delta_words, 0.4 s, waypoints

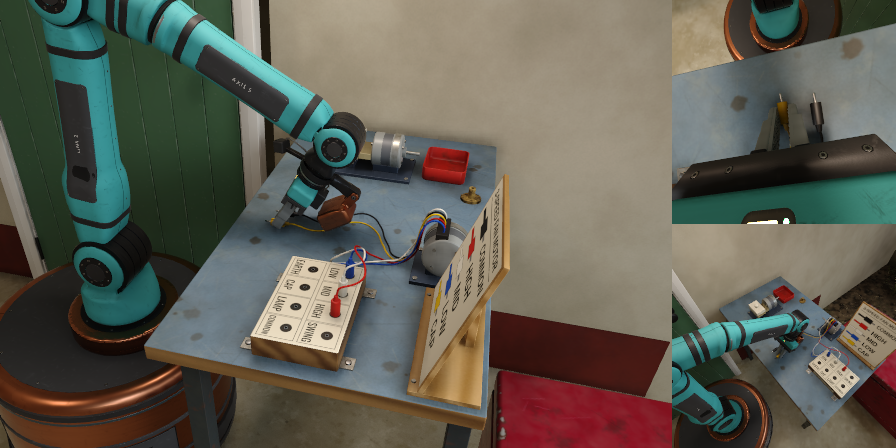R -97 633 992, -52 85 12, 21 0 98, 13. Camera 650, 1 54 84, 100 -2 0

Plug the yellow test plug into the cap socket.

R right 1 up 30 near 6 tipnear 1 cw 1 tipright 4 close 13
